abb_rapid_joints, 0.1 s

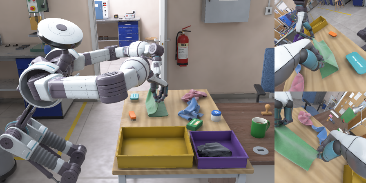R joints 139 37 -98 118 66 -74 75, 704 -7 116, -4 -1 -100, 98 18 -4, 0, tips 22 48 154, 33 63 155, 7 57 153. L joints 118 59 -74 104 114 -74 -46, 690 216 115, 0 0 -100, -2 100 0, 0, tips 23 -45 154, 32 -63 155, 6 -60 154. Torso joints 282. Base. Camera 621 -1490 757, -3 93 -37, 100 2 -3
T_ROB_R: MoveAbsJ [139.4,37.5,-98.4,118.4,65.9,-73.9,75.5], vmax, fine, tool0;
T_ROB_R: g_MoveTo 0.0;
T_ROB_R: Set_thumb [22.1,47.6,153.9];
T_ROB_R: Set_index [32.9,63.1,155.2];
T_ROB_R: Set_middle [6.7,57.4,152.9];
T_ROB_L: MoveAbsJ [118.0,59.5,-73.6,103.9,114.4,-74.1,-46.1], vmax, fine, tool0;
T_ROB_L: g_MoveTo 0.0;
T_ROB_L: Set_thumb [23.3,-44.9,153.9];
T_ROB_L: Set_index [31.8,-63.3,155.2];
T_ROB_L: Set_middle [6.5,-60.0,154.1];
Set_torso [282.3];
Set_base [0.0,0.0,0.0];

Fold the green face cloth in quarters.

T_ROB_R: MoveAbsJ [138.0,36.2,-98.8,116.1,65.2,-73.8,76.1], vmax, fine, tool0;
T_ROB_R: Set_thumb [24.5,77.9,141.7];
T_ROB_R: Set_index [28.0,42.6,145.7];
T_ROB_R: Set_middle [7.0,51.0,149.3];
T_ROB_L: MoveAbsJ [116.9,59.2,-73.8,102.8,113.4,-73.3,-47.3], vmax, fine, tool0;
T_ROB_L: g_MoveTo 0.6;
T_ROB_L: Set_thumb [25.0,-76.3,141.1];
T_ROB_L: Set_index [28.1,-41.5,145.5];
T_ROB_L: Set_middle [6.9,-51.6,148.9];
Set_base [-0.1,0.0,0.0];
